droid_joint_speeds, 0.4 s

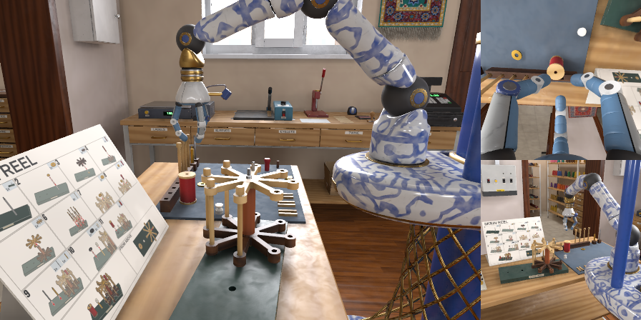R joints -16 42 -24 74 17 68 -73, 612 15 209, 0 1 -100, 44 90 1, 36, tips 0 -26 146, 22 13 146, -23 13 146. Torso joints 583. Base. Camera 419 904 405, 7 -96 -28, -100 -7 0

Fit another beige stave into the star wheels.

[0.45, 0.48, -0.01, -0.84, 0.10, 0.34, 0.12, 0.75, 0.000, 0.000, 0.000, 0.000, 0.000, 0.000, 0.000, 0.000, 0.000, 0.000, 0.000, 0.000, 0.000]
